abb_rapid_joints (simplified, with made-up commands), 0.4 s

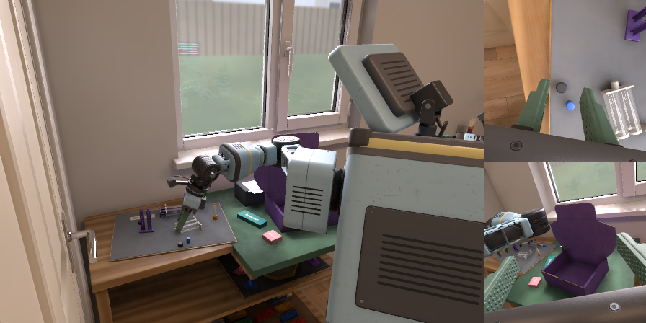R joints 69 17 -5 139 -99 78 5, 395 -65 1179, 28 96 -7, 96 -28 -4, 110. L joints 115 15 95 127 -72 -67 148, 119 661 901, -17 38 -91, 92 39 -1, 35. Torso joints 389. Base. Camera -729 179 1484, 89 28 -36, 31 -95 1
T_ROB_R: MoveAbsJ [69.3,16.6,-5.2,139.2,-99.3,78.3,5.0], v10, fine, tool0;
T_ROB_R: g_MoveTo 110.0;
T_ROB_L: MoveAbsJ [114.8,15.5,94.9,126.7,-72.4,-67.2,147.7], v10, fine, tool0;
T_ROB_L: g_MoveTo 35.1;
Set_torso [388.9];
Set_base [0.0,0.0,0.0];

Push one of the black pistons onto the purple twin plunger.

T_ROB_L: MoveAbsJ [111.1,16.4,102.5,123.8,-65.3,-63.4,147.8], v150, fine, tool0;
Set_base [-0.2,0.0,0.0];
